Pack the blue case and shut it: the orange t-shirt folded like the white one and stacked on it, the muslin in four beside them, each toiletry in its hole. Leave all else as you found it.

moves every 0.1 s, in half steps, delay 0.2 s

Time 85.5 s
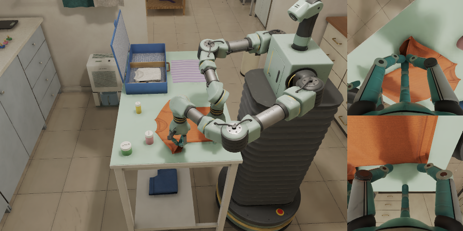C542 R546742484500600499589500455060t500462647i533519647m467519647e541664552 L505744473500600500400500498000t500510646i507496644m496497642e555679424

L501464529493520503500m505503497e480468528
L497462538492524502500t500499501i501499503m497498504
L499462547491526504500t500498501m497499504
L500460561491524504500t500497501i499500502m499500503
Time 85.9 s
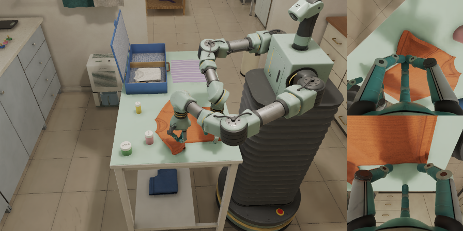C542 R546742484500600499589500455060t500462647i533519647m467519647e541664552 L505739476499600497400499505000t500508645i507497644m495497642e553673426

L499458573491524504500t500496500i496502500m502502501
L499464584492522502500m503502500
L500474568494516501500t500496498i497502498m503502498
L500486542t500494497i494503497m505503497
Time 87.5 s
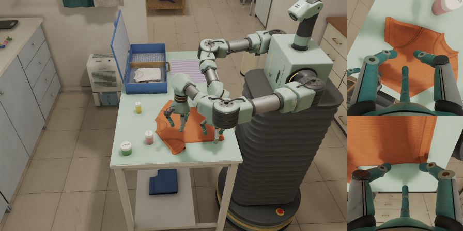C542 R547742484500600499589500455069t500457647i537521647m463521647e541665552 L504731490495600492403497523049t500533647i528484647m472484647e547666438

R508500505 L503510464504490498500
R508502505 L503510462504488498500
R507502507 L502512463504490498500
R507504507 L502514463504488498500
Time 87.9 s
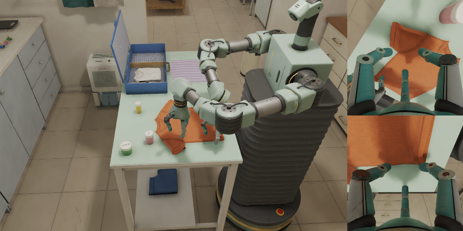C542 R548742485500600499589500455069t500457647i537521647m463521647e541665553 L504733484497600494402498518064t500540646i534480647m465480647e549667433

R507504507 L502514466503488499500
R507504504 L503516469504488500500
R507504504 L504516472506488499500
R507504504 L504518474506488499500
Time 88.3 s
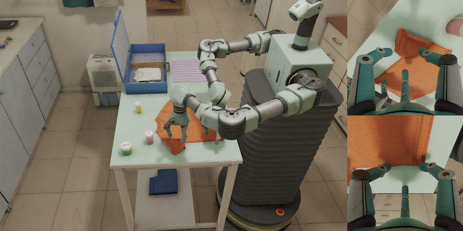C542 R549743486500600499589500455069t500457647i537521647m463521647e541665553 L504736477498600495401499511064t500540646i534480647m465480647e551669428

R507506504 L502518478504488498500
R504506505502500501500 L501518484504488498500
R502506504 L503518488504490498500
R503506502 L503518492503492499500
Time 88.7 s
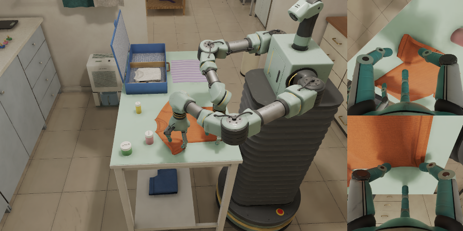C542 R549745486500600499589500455069t500457647i537521647m463521647e541666553 L504739473499600498400499504064t500540646i534480647m465480647e554672424

R503506502 L503518495
R503508502 L502518497
R502510501 L502520497
R501510503 L502520497
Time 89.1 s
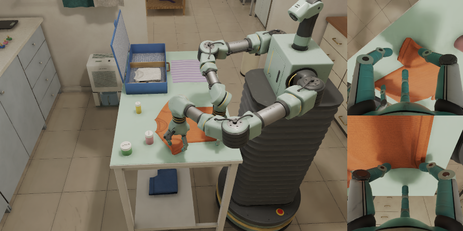C542 R549746486500600500589500455069t500457647i537521647m463521647e541667553 L504743472500600500400500500064t500540646i534480647m465480647e555675423

R502510501 L504520498
R501510503 L503518499
R503510502 L503516499
R503510502 L502516501
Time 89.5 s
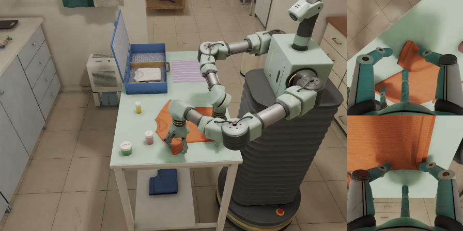C542 R549748486500600500589500455069t500457647i537521647m463521647e541668553 L504746471500600500400500500064t500540646i534480647m465480647e555677423

R503508502 L503514502
R502506501 L503512502
hold
hold
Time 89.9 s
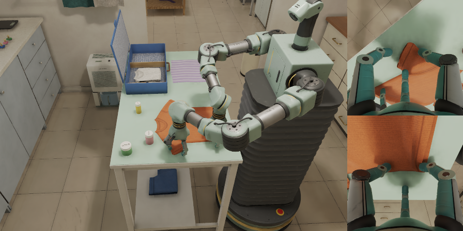C542 R549750486500600500589500455069t500457647i537521647m463521647e541670552 L504750471500600500400500500064t500540646i534480647m465480647e555679423

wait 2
R502498504t500508500i492495500m507496500 L501496503t500492500i492504500m508504500
R501498506t500512500i489494500m511494500 L500496504t500488500i489506500m511506500
R499498506t500512500i489494500m511494500 Lt500488500i489506500m511506500
R499498506t500512500i489493500m511493500 L501496506t500489500i491506500m510506500
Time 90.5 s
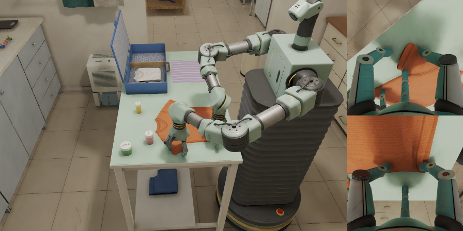C542 R549750486500600500589500455066t500459647i536521647m465521647e541670552 L504750471500600500400500500061t500538646i533481647m467481647e555679423

R499498506t500503500i496497499m503498499 L501498506t500497499i495503498m505503498
R499498506t500505498i493495497m507496497 L501498506t500495498i493504497m507504497
R499498506t500505498i493496497m507496497 L500498504t500496499i494504498m506504498
R499496506m506497499 L500498504
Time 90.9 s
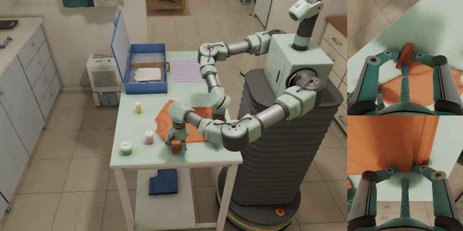C542 R549751487500600500589500455038t500473647i523513647m477513647e541670553 L504750471500600500400500500033t500525646i521488647m479488647e555679424

R499496506 Lm502501500
R499496506i498499500 L501496506t500498500i498501500m502501500
R500498507t500501500m501499500 L501496506t500498500
R500498507t500501500i499499500 Lt500498500i498501500
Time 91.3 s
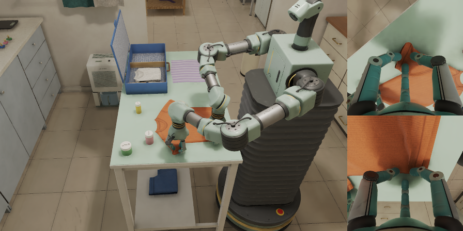C542 R548751487500600500589500455025t500478645i517510644m483510645e541670554 L504750472500600500400500500022t500521645i515491645m484491645e555679424

R499498509t500497501i502501501m498501501 L500498504
R499498506t500500501i498499500m502499500 L500498504i500500501
Rt500501500 Lm499500501
Rm503498499 Li501499501m499499501
